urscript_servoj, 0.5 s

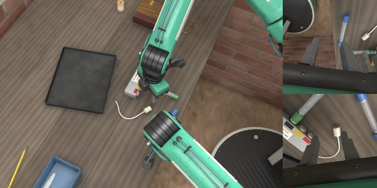R joints -38 125 19 117 107 -58 32, 488 -389 85, -1 0 -100, -13 99 0, 40. L joints 97 -7 -95 67 118 -83 96, 522 -208 148, -30 -16 -94, 41 -91 3, 40. Torso joints 552. Camera 788 55 1072, -24 -41 -88, -90 43 5
servoj([-0.6554, 2.1825, 0.3351, 2.0405, 1.8650, -1.0174, 0.5512]) # right
rq_move(162) # right
servoj([1.6961, -0.1303, -1.6549, 1.1770, 2.0625, -1.4523, 1.6834]) # left
rq_move(163) # left
set_torso([0.552])

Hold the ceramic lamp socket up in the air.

servoj([-0.7151, 2.2139, 0.3540, 2.0302, 1.8525, -0.9665, 0.5762]) # right
servoj([1.6043, -0.1880, -1.6684, 1.1093, 2.0725, -1.3946, 1.7578]) # left
